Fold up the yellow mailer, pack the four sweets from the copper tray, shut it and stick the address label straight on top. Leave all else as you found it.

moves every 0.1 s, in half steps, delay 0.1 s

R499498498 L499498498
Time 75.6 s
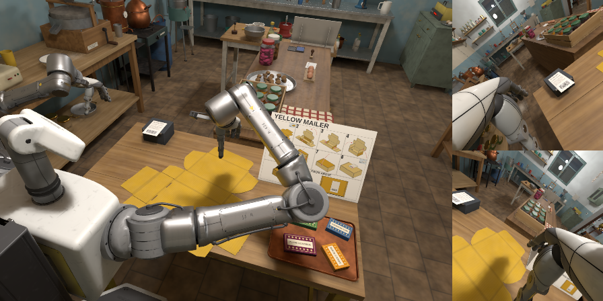C539 R508654444500600500532500595104t509490633i525612635m507613635r489613631e558640366 L376658507500600500468500405104t509510633i525388635m507387635r489387631e291647460

R499496498 L499496498
R499490498e500492503 L499488498e502492503
R500478497e500482503 L500478497e503482500
R500468497e500472503 L499468496e501472502
R498462497e500464503 L498462497e501466502
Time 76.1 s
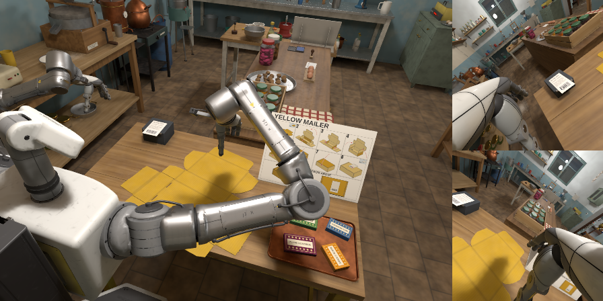C539 R508651444500600500532500595104t509490633i525612635m507613635r489613631e558637366 L376655507500600500468500405104t509510633i525388635m507387635r489387631e291645460

R498454497e499460506 L499454498e505460504
R499446498e499456506 L499446498e506456505
R500450500e499458506 L499450498e505458504
R500460497e500464503 L499460498e502462503
R500462497e501462502 L499460498e501462502
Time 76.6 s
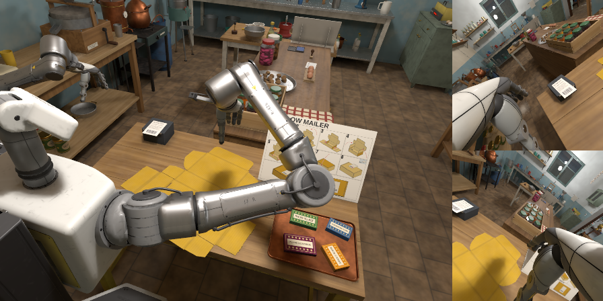C539 R508638444500600500532500595104t509490633i525612635m507613635r489613631e557626367 L376642507500600500468500405104t509510633i525388635m507387635r489387631e291633460

R499454498e500458503 L500454497e502458503
R498460497e500462503 L500460497e502464503
R498458497e500462503 L498458497e502462503
R499460498e500464503 L498462497e501464502
R499462498e499468506 L499464498e502466503
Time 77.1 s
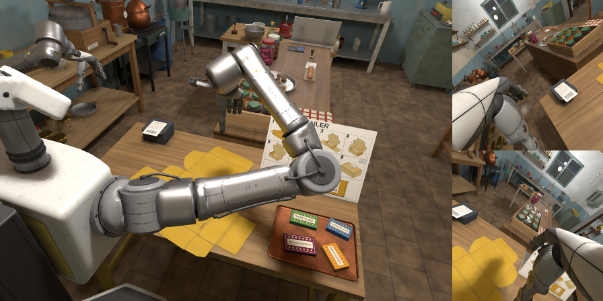C539 R508627444500600500532500595104t509490633i525612635m507613635r489613631e557614367 L376631507500600500468500405104t509510633i525388635m507387635r489387631e291622460

R499464498e500468503 L499464498e503466505
R500466497e501468502 L499466498e502470503
R500460497e500464503 L499458498e504464502
R499462498e500466503 L500460497e503464505
R498464497e501468504 L499464496e504470502
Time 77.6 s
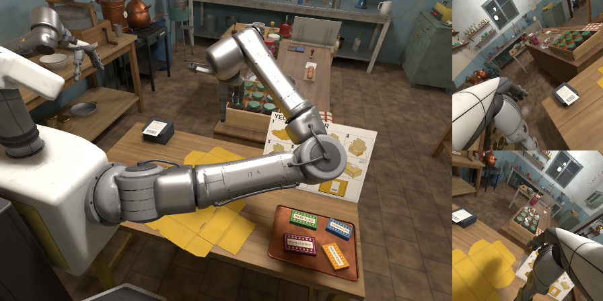C539 R508617444500600500532500595104t509490633i525612635m507613635r489613631e557604367 L376621507500600500468500405104t509510633i525388635m507387635r489387631e291612460

R498462497e500464503 L498462497e501466502
R499462498e500466503 L499464498e502464503
R500466497e500470503 L499466498e504470502
R500468497e500472503 L499468498e503472505
R499466498e501468504 L500464497e502468503
